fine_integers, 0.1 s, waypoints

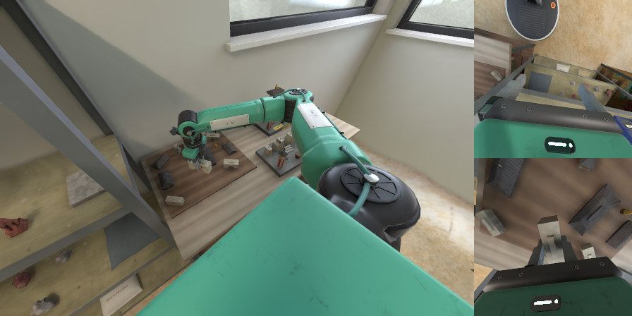R 551 -219 950, 1 0 -100, 53 -85 1, 33. L 316 280 1222, 0 0 -100, 0 100 0, 110. Base. Head -41 48. Camera 114 -51 1478, 50 -44 -75, -66 -75 0
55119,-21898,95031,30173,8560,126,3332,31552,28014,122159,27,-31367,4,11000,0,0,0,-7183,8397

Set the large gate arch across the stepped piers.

53704,-26827,96952,29804,10023,43,28,31587,27983,122158,20,-31404,-9,11000,16,3,9,-7147,8397
